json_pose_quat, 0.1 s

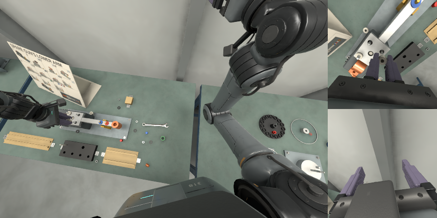R 538 -240 568, 99 0 -14, 0 -100 0, 94. L 427 439 181, 0 0 -100, -99 -16 0, 19. Base. Camera 211 -11 721, 30 -7 -95, -21 -98 0
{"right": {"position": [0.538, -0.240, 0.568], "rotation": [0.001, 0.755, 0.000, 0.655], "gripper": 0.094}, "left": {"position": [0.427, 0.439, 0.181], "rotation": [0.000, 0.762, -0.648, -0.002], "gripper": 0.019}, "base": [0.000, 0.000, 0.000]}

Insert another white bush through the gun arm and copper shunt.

{"left": {"position": [0.428, 0.439, 0.176], "rotation": [-0.002, 0.762, -0.648, 0.000], "gripper": 0.000}}
